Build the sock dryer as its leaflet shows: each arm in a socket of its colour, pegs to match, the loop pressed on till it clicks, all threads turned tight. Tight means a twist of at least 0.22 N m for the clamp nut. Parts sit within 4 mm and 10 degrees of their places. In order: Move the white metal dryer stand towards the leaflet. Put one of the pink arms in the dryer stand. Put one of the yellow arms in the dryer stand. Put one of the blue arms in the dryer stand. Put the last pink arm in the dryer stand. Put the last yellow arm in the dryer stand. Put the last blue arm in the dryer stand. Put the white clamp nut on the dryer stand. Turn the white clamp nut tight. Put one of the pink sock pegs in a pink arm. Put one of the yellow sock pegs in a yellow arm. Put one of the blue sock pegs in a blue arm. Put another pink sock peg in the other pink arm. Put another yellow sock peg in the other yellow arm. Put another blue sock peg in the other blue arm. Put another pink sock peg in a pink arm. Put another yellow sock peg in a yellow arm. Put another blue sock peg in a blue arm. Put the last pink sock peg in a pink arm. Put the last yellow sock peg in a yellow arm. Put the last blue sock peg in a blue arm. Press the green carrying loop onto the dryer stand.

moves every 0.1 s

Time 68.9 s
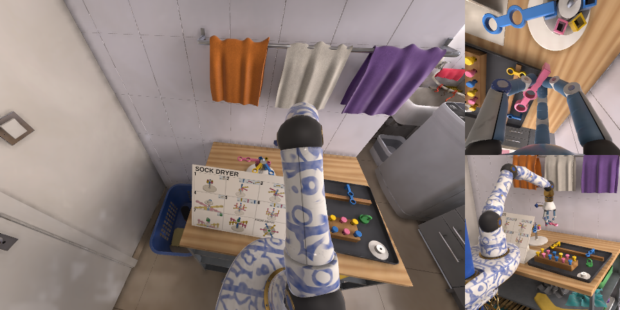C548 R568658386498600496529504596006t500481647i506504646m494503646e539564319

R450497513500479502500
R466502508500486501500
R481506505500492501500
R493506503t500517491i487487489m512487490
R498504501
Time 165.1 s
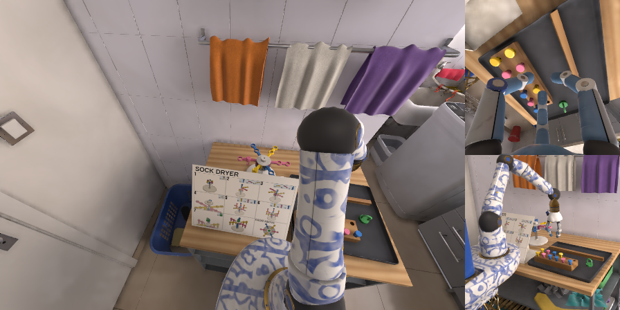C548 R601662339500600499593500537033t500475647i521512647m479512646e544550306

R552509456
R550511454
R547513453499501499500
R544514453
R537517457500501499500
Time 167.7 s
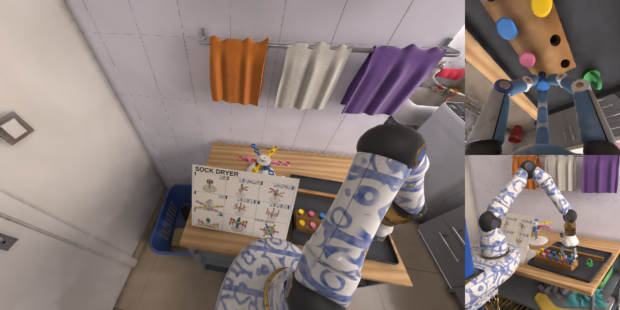C548 R633681307500600499594500534019t500484646i515509646m484509646e577560307

R500476500t500509496i488493494
R500471499
R500471500t500509496m511493495
R500477500t500510495i486492493m512492494
R500485500
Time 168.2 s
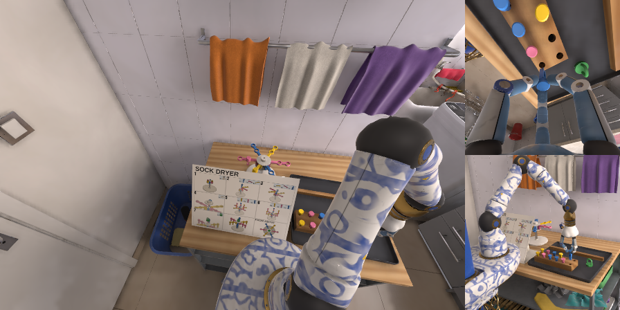C548 R633668307500600500594500534019t500484646i515509646m484509646e571553302

hold
R500498500
hold
hold
R496498507500498501500
R491496517500495501500
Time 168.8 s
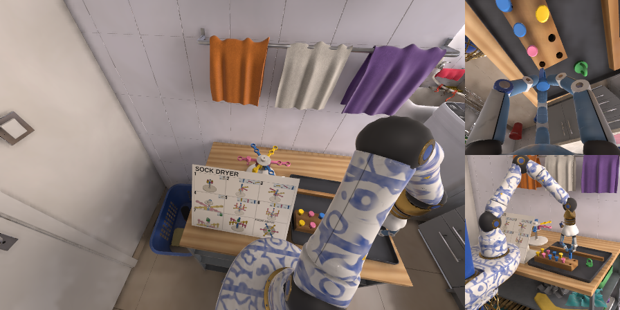C548 R632667308500600499594501535018t500484646i515509646m484509646e570552302

R482492531500491501500i487492493m513494493
R473489542499487501500
R466487548499484502500e473498507
R462486549500482503500e474498506
R459486548500482503500
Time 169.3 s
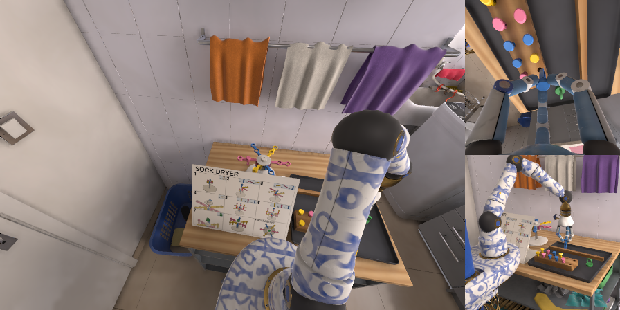C548 R618661329497600498582503557018t500484646i515509646m484509645e558551304

R456486545500482503500
R453486543500481503500
R452486541500481503500
R450487538501482503500
R448487536501482503500
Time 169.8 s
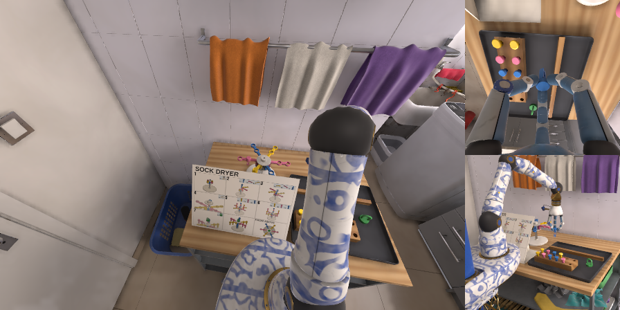C548 R593654351494600496558507581018t500484646i515508646m484509645e547549304

R446487533501482503500
R445488531501482503500e481502502
R443490528501482504500
R442491524501482504500
R448493518501485503500
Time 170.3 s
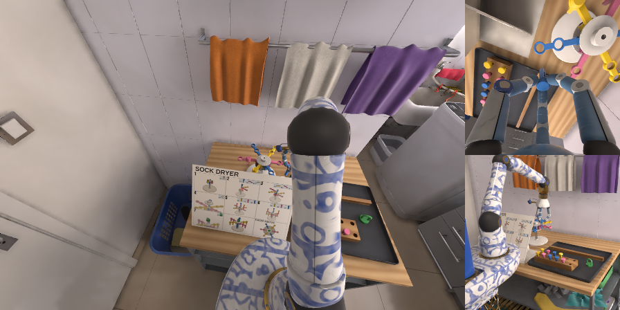C548 R563648367490599495528508596018t500484646i515508646m484509645e538549304

R458497513501488503500
R472503508500492502500
R485506504500496501500
R494505501
R498503500
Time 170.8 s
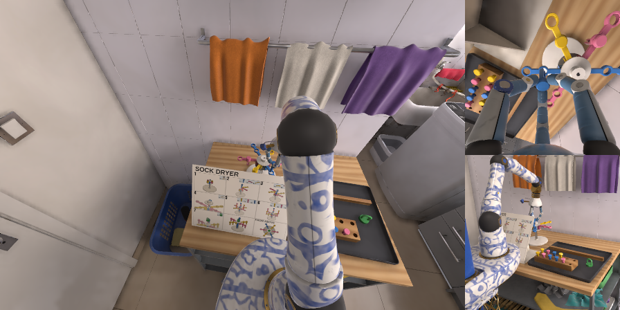C548 R549649371489599493516508598018t500484646i515508646m484509645e534551305

hold
R501501500
hold
hold
R501502500500499499500
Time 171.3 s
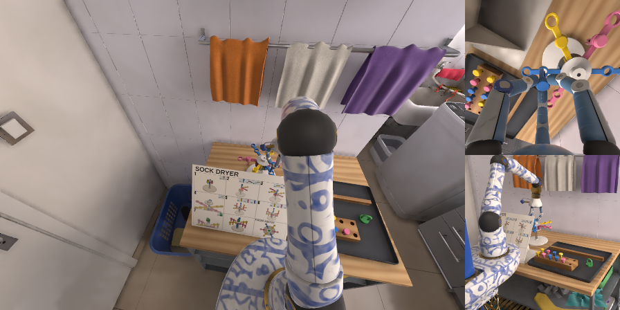C548 R549650371489599494516508598018t500484646i515508646m484509645e534551305

R501505501
R500505501500499499500
R500504500500500499500
R500504499
R500504500
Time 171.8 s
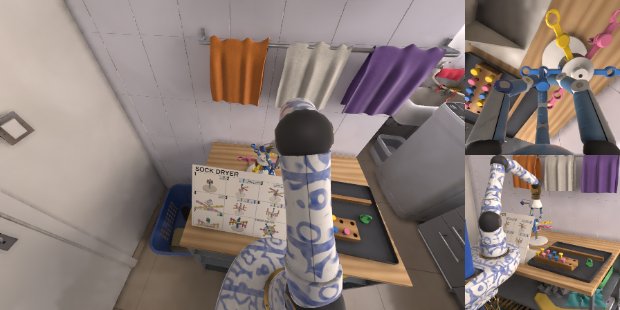C548 R549652371491599494515508599018t500484646i515509646m484509645e533552306

R500504500
Ri486493493m512492495
hold
hold
R500502499
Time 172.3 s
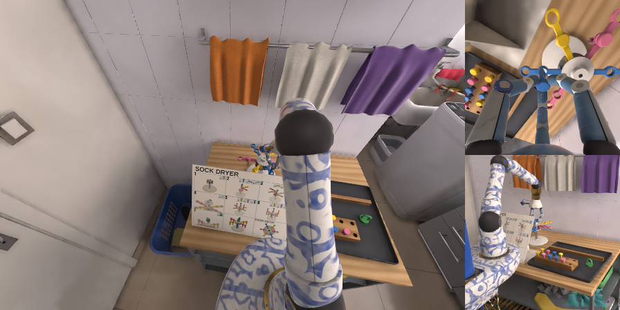C548 R550652371491599494515508599018t500485646i514510646m483509646e533552306

R500501499t500509496m514493493
R500499499
R500498500
R500497500
R500497500
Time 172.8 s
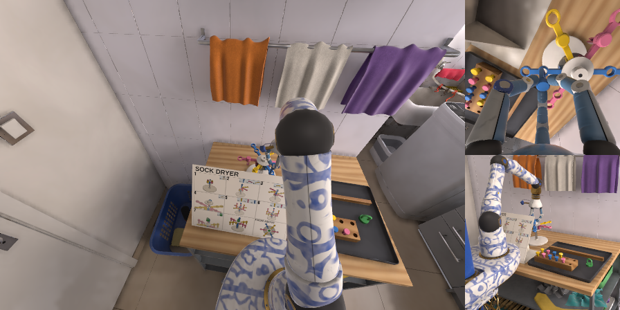C548 R550651371491599494515508599018t500485646i514509646m484509646e534551306

hold
hold
hold
R500501499501500500500
R500501499503500501500
R500502499
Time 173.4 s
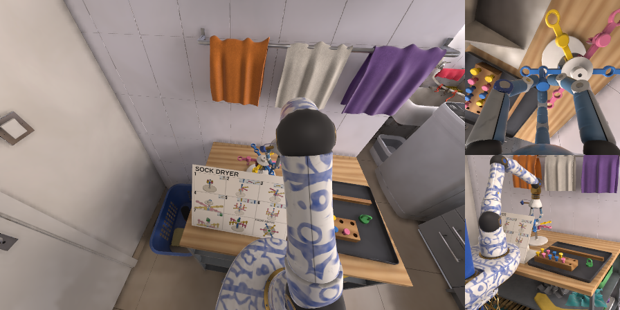C548 R549651371490599495515506599018t500485646i514509646m484509646e534551305

R500503499
R500504500
R500505500
hold
hold
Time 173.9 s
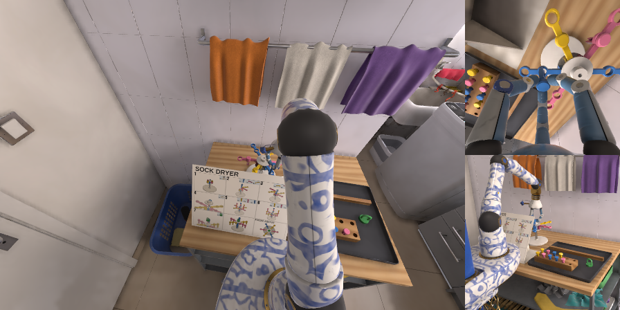C548 R550652371490599496515505599018t500485646i514510646m484510646e534551305

hold
R500503499i487491493
R500502499
R500500499
R499498500
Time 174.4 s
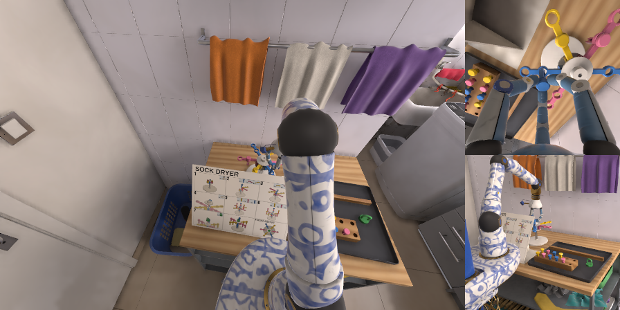C548 R550652371490599496515505599018t500485646i515509646m484510646e534550305

R500498500
R500498500
hold
hold
R500499500
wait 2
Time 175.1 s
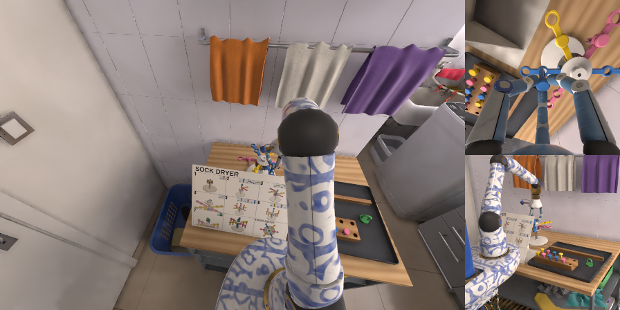C548 R549651371490599496515505599018t500484646i515509646m484510646e534550304

R500500500500501498500
R500501500500501497500
R500502500
R500503500
R500504500
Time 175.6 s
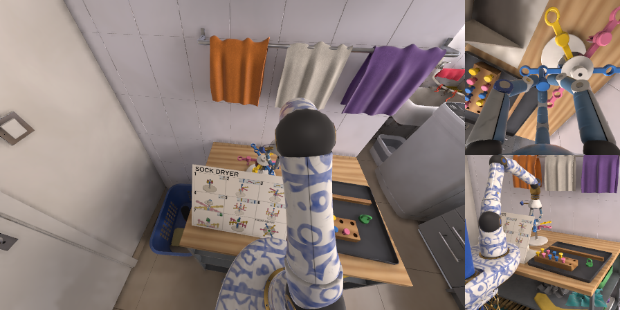C548 R549652371492600496516505599018t500484646i515509646m484510646e533550304

R500505500
hold
R500504499
hold
hold
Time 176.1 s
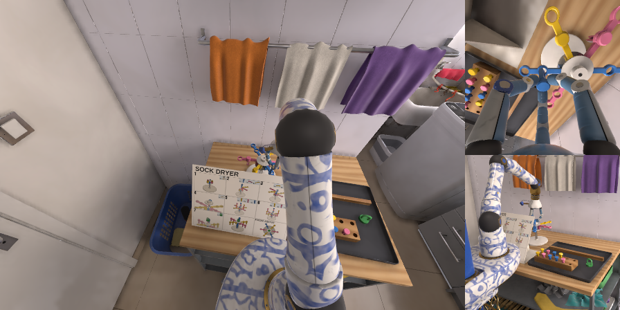C548 R550652371492600497516505599018t500485646i515509646m484510646e533550305

R500503499
R500502499
R500500499
R500498499t500508496i486492492m514493493
R500497500
hold
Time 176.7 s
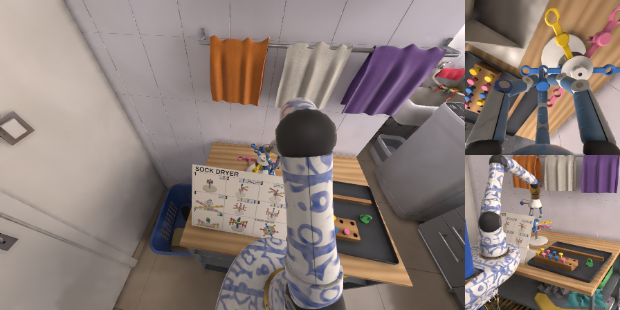C548 R550651371492600496516505599019t500484646i515509646m484509646e533550304

hold
R500499500
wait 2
R499501499506500494500
R498502498511499490500e484489480
R497501497510499490500
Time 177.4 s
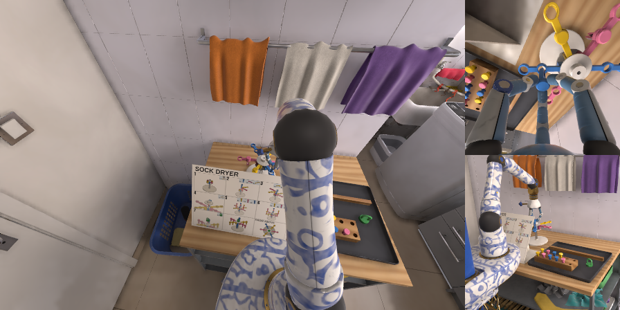C548 R549651371499600504515496599019t500484646i515508646m484509646e530548300

R498501498507500493500
R500502500504500496500
R500503500
R500505500
R500506500t500509497i486494493
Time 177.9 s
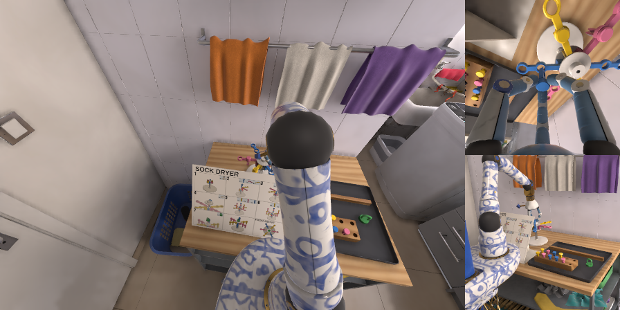C548 R549652371506599511515488598018t500484646i515508646m484509645e528546297

R500506500
hold
hold
hold
R501504501
R501503501
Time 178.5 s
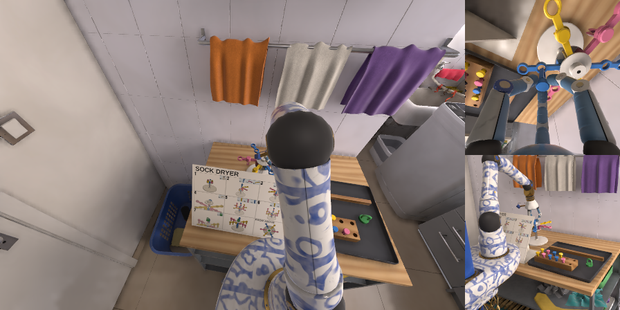C548 R549652371506599511515488598018t500484646i515508646m484509645e528546297

R501501501
R500499501
R500499501
R500499500
hold
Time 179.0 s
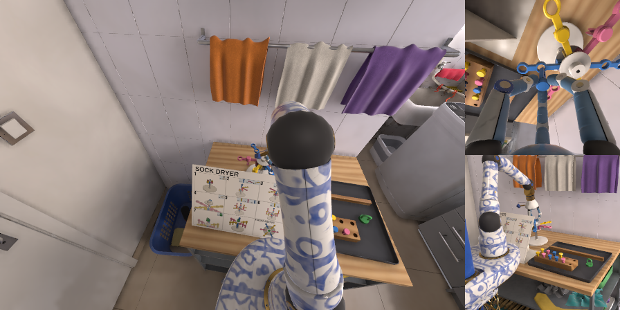C548 R549651370506599511515489598019t500484647i515509646m484509646e528546296

hold
hold
R501500501495501500500
R501500502491501501500
R500501503
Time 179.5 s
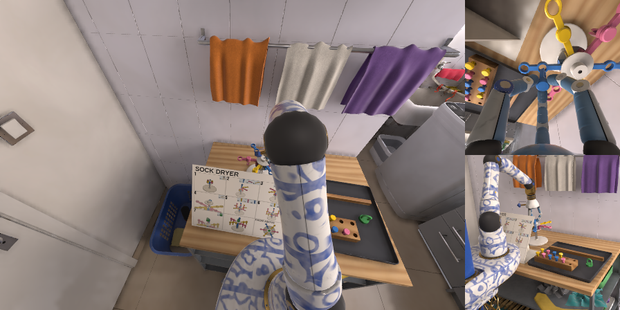C549 R549652371505600503516496599018t500484647i515509646m484509646e527548299

R500502501
R501504499499500500500
R501506500
hold
R500505500
